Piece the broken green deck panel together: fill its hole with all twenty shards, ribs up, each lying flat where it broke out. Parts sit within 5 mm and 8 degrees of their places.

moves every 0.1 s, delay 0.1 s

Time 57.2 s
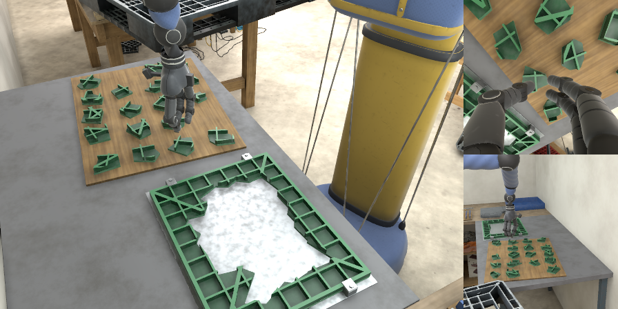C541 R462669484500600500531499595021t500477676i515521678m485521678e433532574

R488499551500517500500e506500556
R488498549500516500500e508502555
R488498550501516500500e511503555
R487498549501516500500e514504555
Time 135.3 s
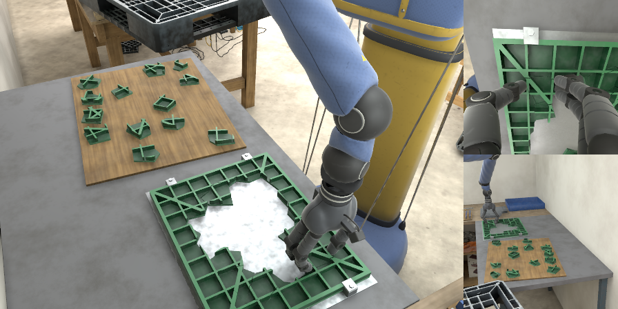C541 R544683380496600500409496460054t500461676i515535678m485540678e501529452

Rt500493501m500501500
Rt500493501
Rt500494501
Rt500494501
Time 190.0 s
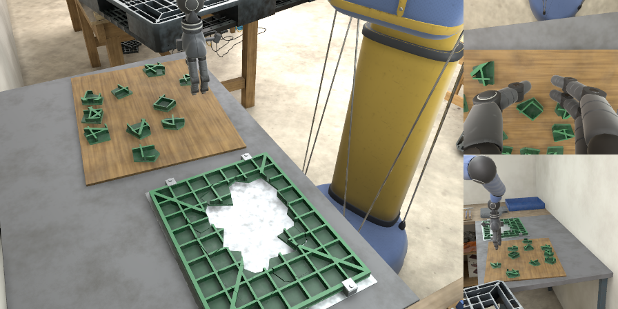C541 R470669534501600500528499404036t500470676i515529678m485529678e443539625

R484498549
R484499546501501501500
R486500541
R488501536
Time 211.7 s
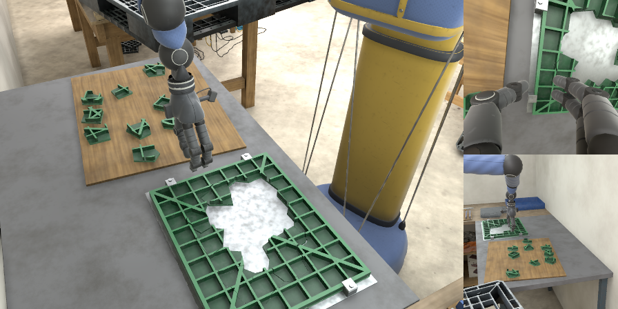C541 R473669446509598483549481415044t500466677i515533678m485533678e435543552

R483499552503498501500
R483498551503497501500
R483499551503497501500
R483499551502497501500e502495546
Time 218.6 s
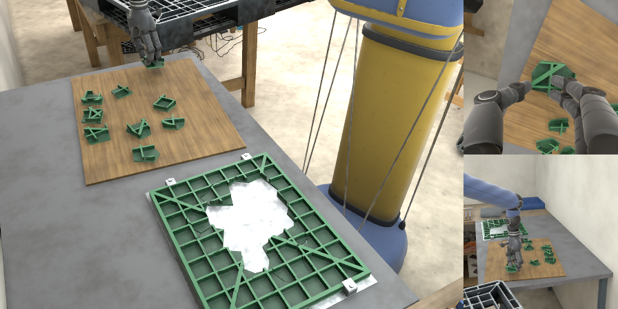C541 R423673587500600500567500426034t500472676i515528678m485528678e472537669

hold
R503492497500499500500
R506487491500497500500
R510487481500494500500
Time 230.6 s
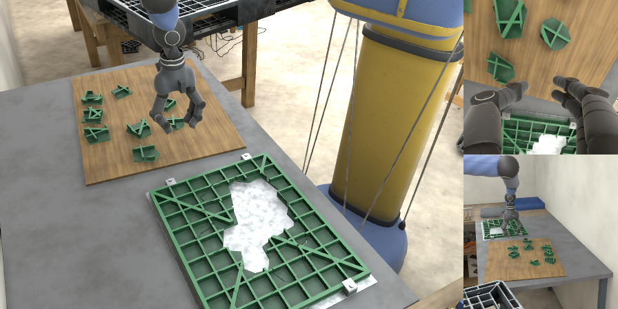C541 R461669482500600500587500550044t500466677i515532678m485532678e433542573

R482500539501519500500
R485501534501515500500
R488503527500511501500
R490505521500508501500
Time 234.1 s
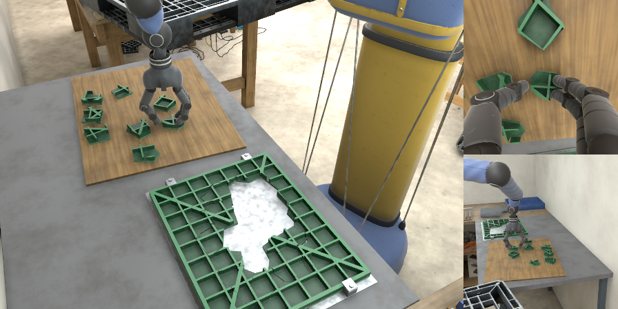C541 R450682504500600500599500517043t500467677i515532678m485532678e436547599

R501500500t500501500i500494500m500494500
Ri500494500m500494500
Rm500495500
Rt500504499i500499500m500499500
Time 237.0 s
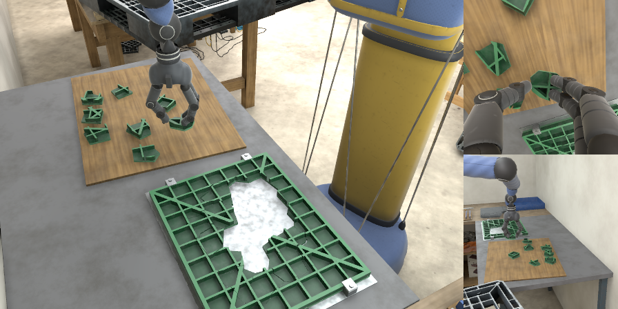C541 R460668483500600500600500499033t500471677i515527678m485526678e434543582

R527498452500515500500t500511497m500492498
R526498452500516500500i500491498
R526499453499516500500e506501449
R526498452499517500500t500510497e508491445
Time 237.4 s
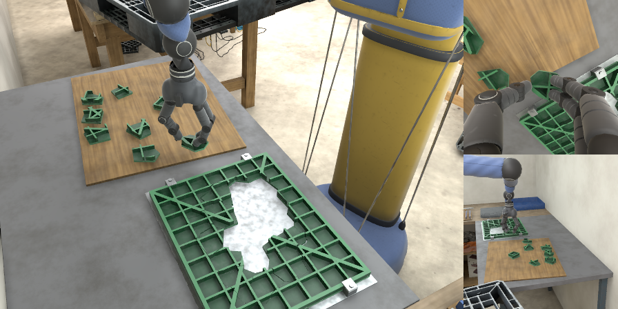C541 R471668462500600500597500476033t500472677i515527678m485526678e435546558

R525497451499518501500e511496445
R526498451499518500500e513505450
R526499453499518500500e515507452
R526499452500518500500e518494447
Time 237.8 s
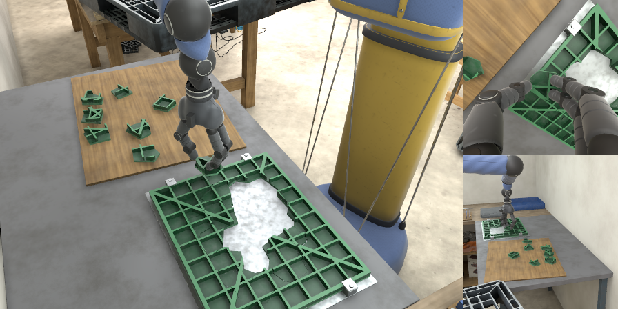C541 R482668440500600500587500450033t500471677i515527678m485526678e439545533

R526498452500517500500e520493448
R526497451499516500500e521504454
R526499452499516500500e523511456
R526499452499515501500e525508456
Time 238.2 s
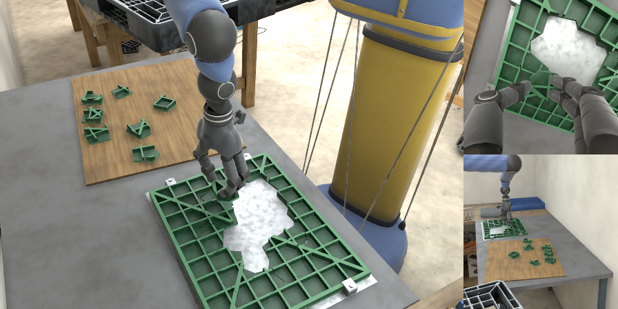C541 R493668418500600500571500429033t500471677i515527678m485526678e448544510

R525499453499514501500e527505456
R523498456499512500500e528494457
R522500460499510500500e528494460
R520503464499508500500e526504466
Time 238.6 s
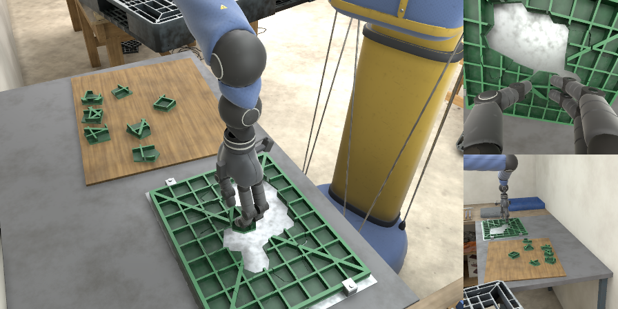C541 R503668397500600500555500416033t500471677i515527678m485526678e460544490

R515508474499506500500
R510510481499505501500t500507498i500494498m500494498
R506512489t500508498i500493498m500493498
R504511495499501500500
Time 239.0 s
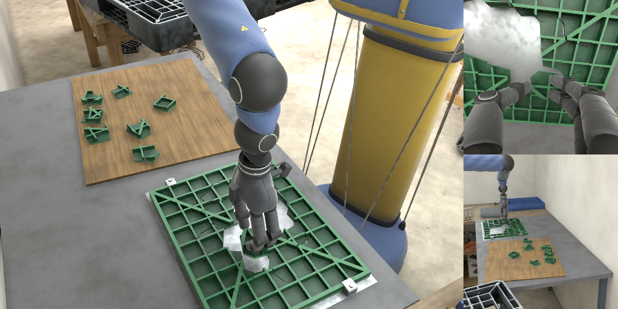C541 R509673386499600500547500412033t500471677i515527678m485526678e470547479

R502507499t500507498m500494498
R502504501i500494498
R502502501
R501501500
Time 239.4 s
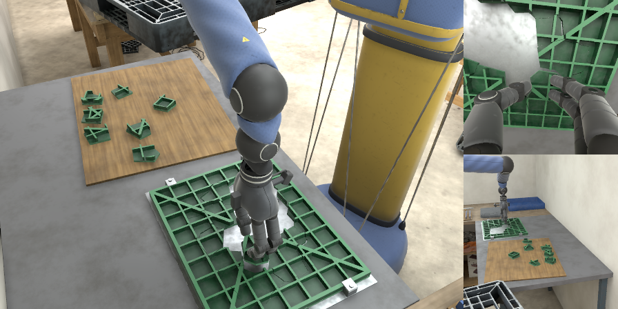C541 R509676385500600499546500411033t500471677i515527678m485526678e471550478

hold
hold
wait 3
R501499501
hold
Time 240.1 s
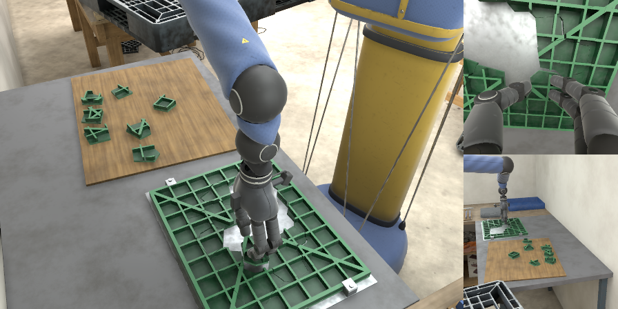C541 R509677385500600499546500411033t500471677i515527678m485526678e471550478

hold
hold
R502500500
R502501500500501500500
R502502500
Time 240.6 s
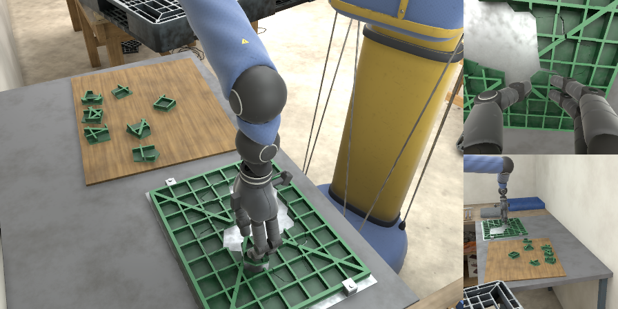C541 R509677385500600499546500411033t500471677i515527678m485526678e471550478

R502502500
R501502500
R501502500
R501501500
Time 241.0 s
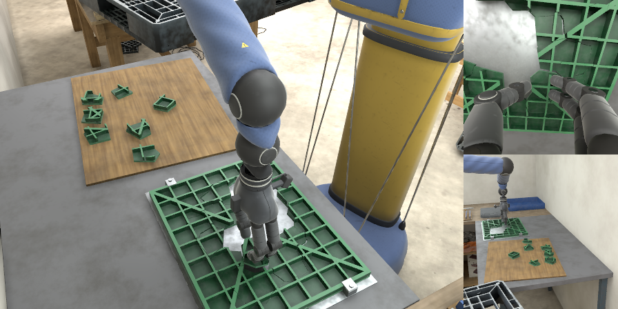C541 R509679385500600499546500411033t500471677i515527678m485526678e471551478

R502500500
hold
hold
hold
R501500500500500499500
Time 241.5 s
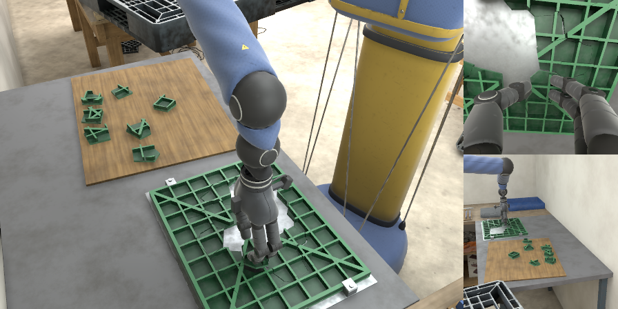C541 R509679385500600499546500411033t500471677i515527678m485526678e471552478

R501502500500499499500
R501504500
R502504500
R502505500
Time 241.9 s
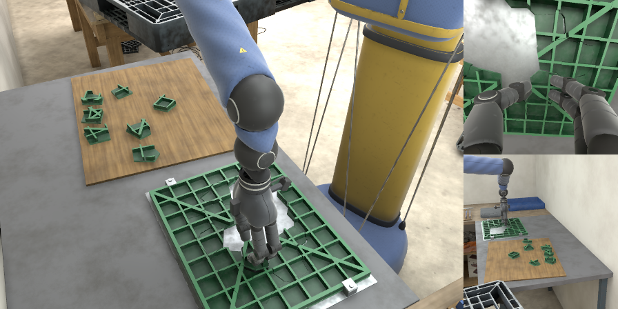C541 R509681385501600499546499411033t500471677i515527678m485526678e471553478

R502504500
R502503500
R501501499
R501500498
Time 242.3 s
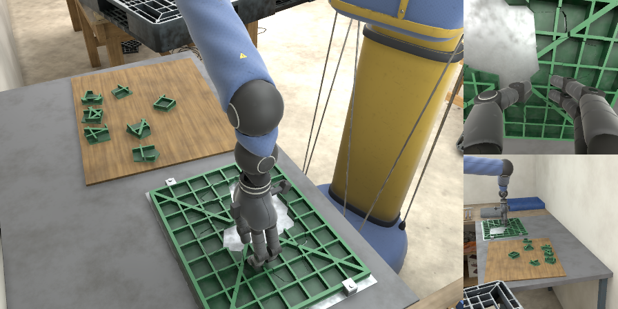C541 R509683385501600499546499411033t500471677i515527678m485526678e472554478

hold
R502499499
hold
hold
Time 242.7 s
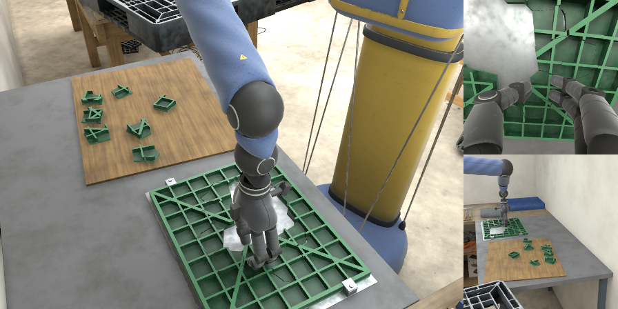C541 R509683384501600499546499411033t500471677i515527678m485526678e472555477

R500499500t500506499i500495499m500496499
R500499499t500502500i500498500m500499500
R500498499t500499500i500501500m500501500
R501497500t500498500i500502500m500502500
R501495500t500497500i500504500m500504500
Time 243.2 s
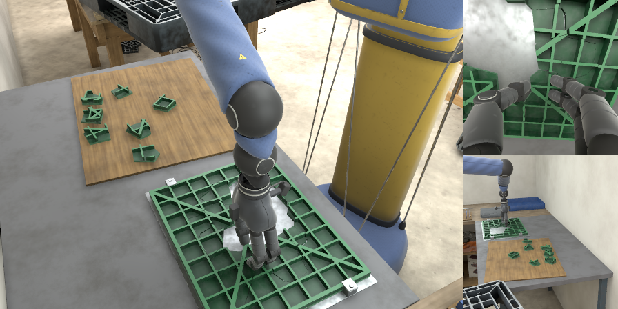C541 R509683384501600499546499411035t500469677i515527678m485527678e472555477

R501492500t500497500i500504500m500504500
R502488500e501491497
R502486501m500502500e501492497
R501487500i500501500m500502500e500495499
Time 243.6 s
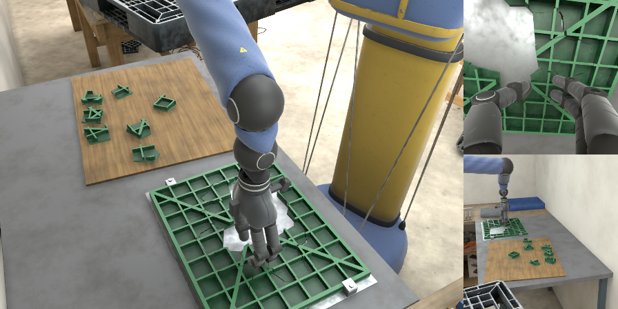C541 R509679384501600499546499411042t500466677i515531678m485531678e472552477

R501491500
R501494500
R501496501
hold
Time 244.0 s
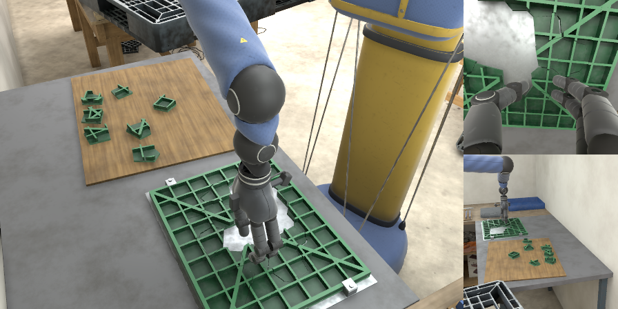C541 R509676384501600499546499411044t500466677i515532678m485532678e471550478

hold
hold
R500491502t500506499i500495500m500492500
R496485506500501500500m500490500
R489484514t500506500i500495500m500495500
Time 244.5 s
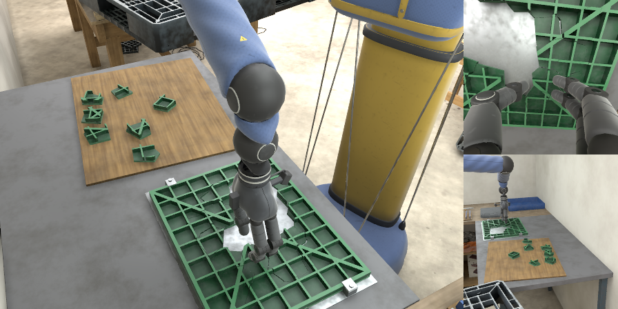C541 R508675385501600499546499411042t500467677i515531678m485531678e471549478

R481486523500501500500t500505500i500495500m500495500
R473490532500502500500t500505500i500495500e475492530
R469495538501502500500t500501500i500499500m500499500
R467497540501503500500t500504499i500497499m500497499
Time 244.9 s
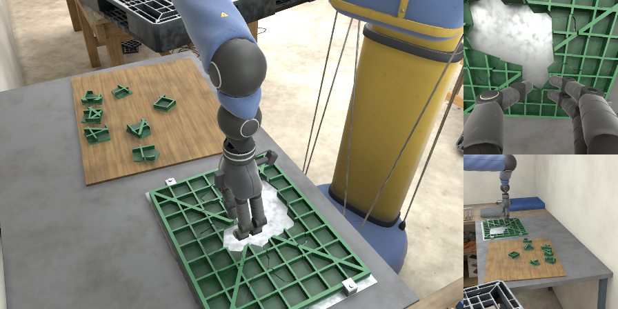C541 R500669394500600499544499410028t500474677i515525678m485524678e462545489

R467498541501503500500t500501500i500498500m500499500
R466499542500503500500t500503499m500498499e476498540
R467499541500503500500t500505499i500496499m500496499e478496541
R466499541501503500500t500500501i500499500m500500501e480498542
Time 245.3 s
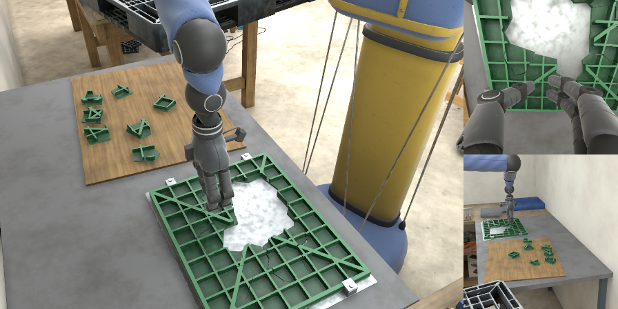C541 R484669413500600499540499409023t500477676i515523678m485522678e450543507

R467499541501503500500t500499501m500501501e482499542
R466499541501504500500i500501501e483498544
R466498541500504500500e485498543
R466498542500504500500e487498543
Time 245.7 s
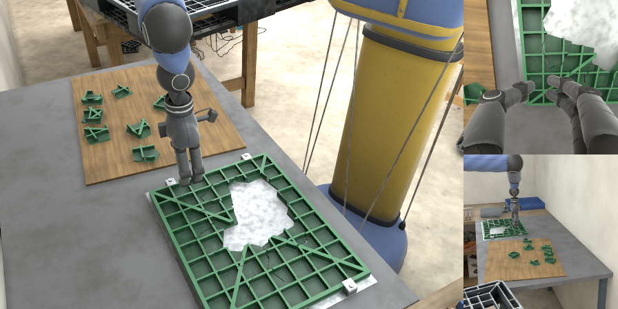C541 R469669431500600499536499407022t500477677i515521678m485522678e441541527

R466498542501504500500e489497542
R466500541501504500500e491500541
R466499540500504501500e492499543
R466498542500504501500e493498542
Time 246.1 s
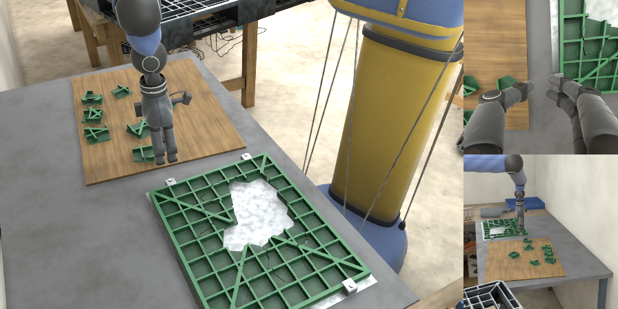C541 R453669450501600500530499405022t500477677i515522678m485522678e436540547

R466499542501504500500e496499542
R466497540500504500500e497498539
R466498541500504500500
R466500543501503500500
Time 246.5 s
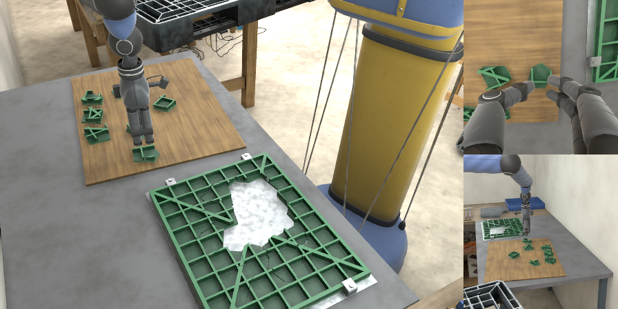C541 R437668468500600499524499403022t500477677i515522678m485522678e433538567

R465498542501503501500
R466498541500504501500e502497536
R466498541500504500500e503496534
R466498541501504500500e504500531
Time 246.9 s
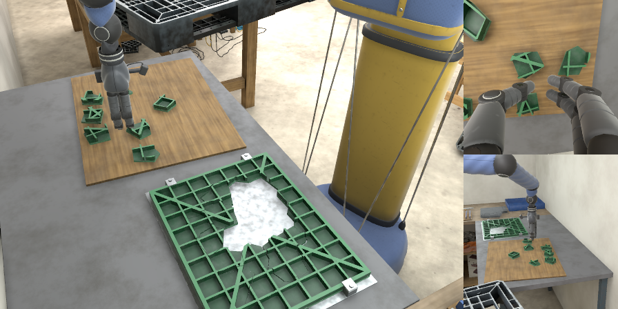C541 R422669488500600500518500402022t500477677i515522678m485522678e434537585

R466499542501503501500e504501529
R466498541500503501500e505500529
R466498540500503501500e505501526
R468499540500503501500e504500522
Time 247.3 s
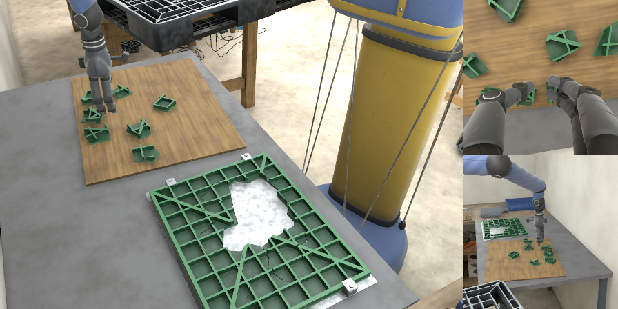C541 R406669506501600500513500401022t500477677i515522678m485522678e436536599

R469498539
R471498534500502500500
R475501531501502500500
R481502524501501501500
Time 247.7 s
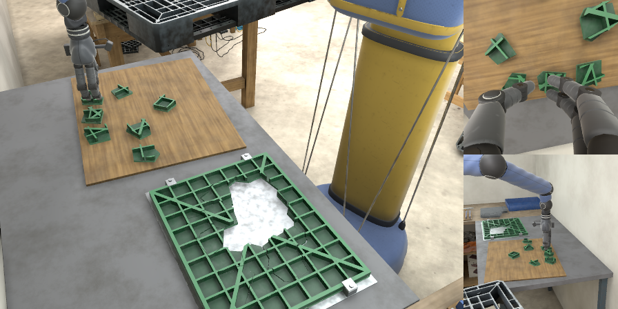C541 R391669524501600499510499400022t500477677i515522678m485522678e438536610

R485504519
R491507513500501501500
R497508507
R499506503
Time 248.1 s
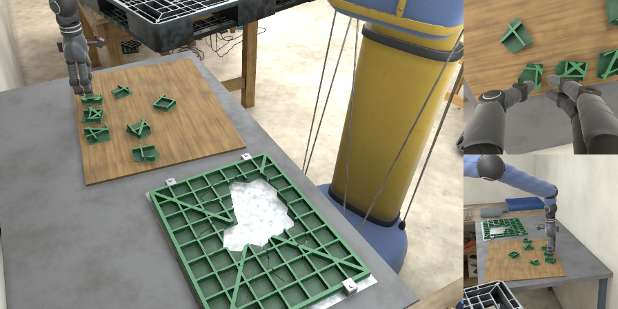C541 R384672532500600500508500400022t500477677i515522678m485522678e439537613

R501503500
R502501499
R502500499e498501494
Re498499494
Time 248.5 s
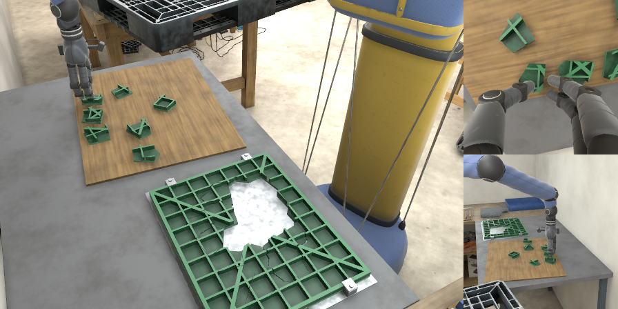C541 R383674533500600500508500400022t500477677i515522678m485522678e439539613

hold
hold
hold
hold
R502503501
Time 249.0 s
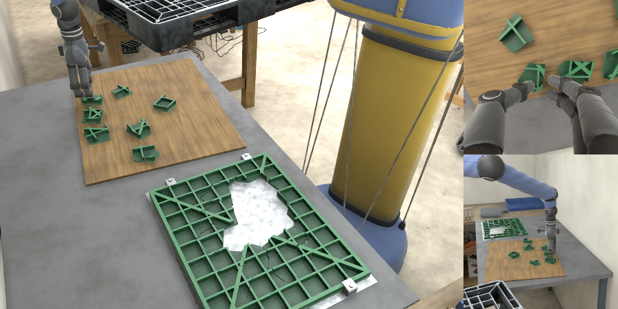C541 R383675533500600500508500400022t500477677i515522678m485522678e439538612

R502507501
R502509500
R502509500
R502508500
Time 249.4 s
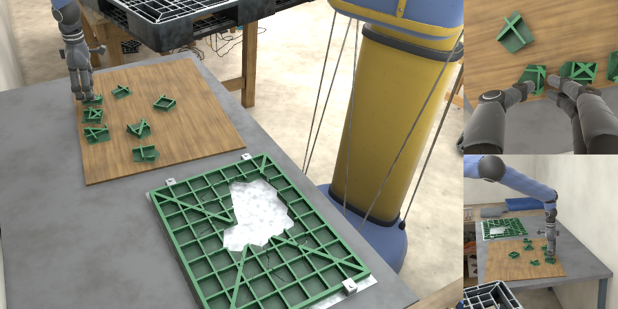C541 R384678533500600500508500400022t500477677i515522678m485522678e439539611

R501506500
R501503500
R501501501
hold
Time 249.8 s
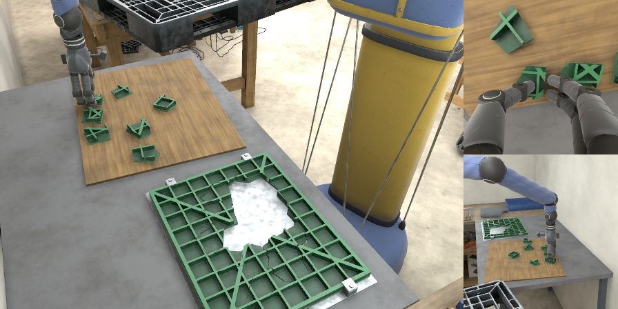C541 R384682533500600500508500400022t500477677i515522678m485522678e439541610

Rt500499500
hold
R502499500
hold
Rt500498501
Rt500503501i500495500m500495500
R501499500t500504501
Rt500505500i500494500m500495500
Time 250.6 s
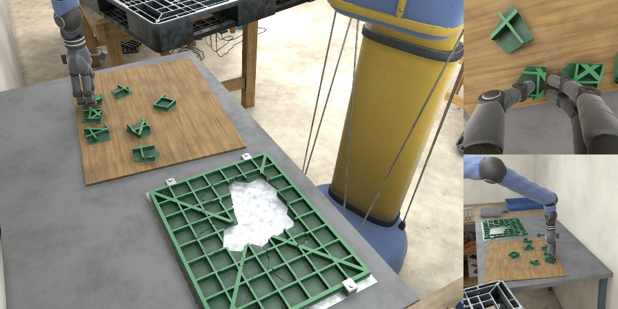C541 R384682533500600500508500400021t500477677i515521678m485521678e439541610

Rt500506500i500494500m500494500
Rt500506500i500499500m500494500
Rt500503500m500498500
Rt500504498i500495498m500497498
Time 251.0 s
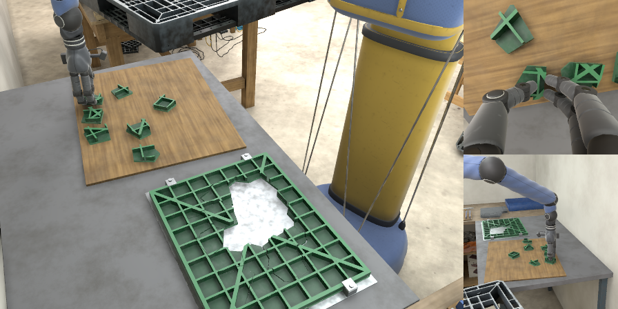C541 R384681533500600500508500400012t500482678i515517679m485516679e438541610

Rt500507496i500491497m500494497
Rt500510495i500489496m500492496
R502498500i500491497
R502495500i500491497
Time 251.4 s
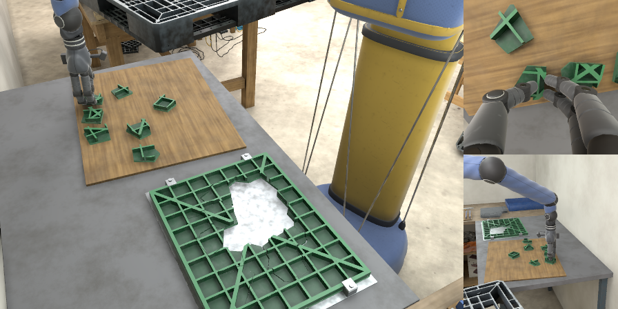C541 R384682533500600500508500400010t500483676i515516678m485515678e438541610

R501491500
R501488500
R502486501
R502485501
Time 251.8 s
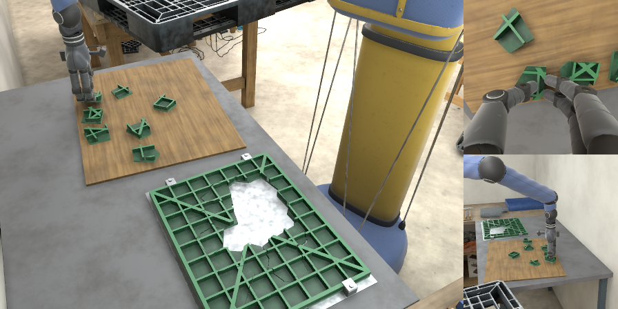C541 R383678533500600500508500400010t500483676i515516678m485515678e439540611

R502486500
R502488499
hold
hold
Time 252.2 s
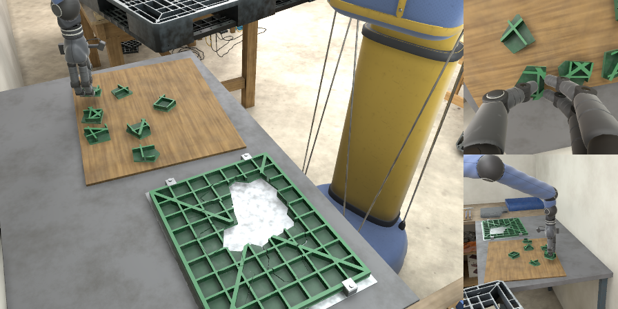C541 R384674533500600500508500400010t500483676i515516678m485515678e439538613

R501498500
hold
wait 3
R502497499
hold
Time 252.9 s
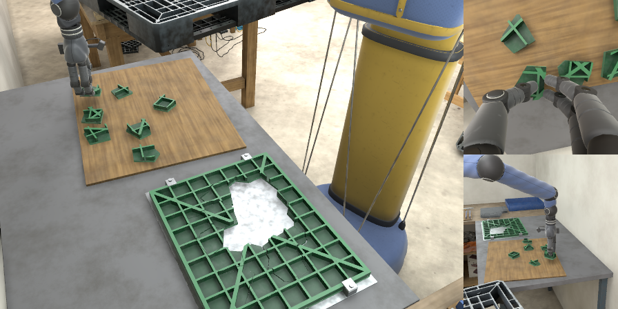C541 R384674533500600500508500400010t500483676i515516678m485515678e439538613

hold
hold
R504492497500499500500
R508487493500498500500e498495495
R516486485501496500500
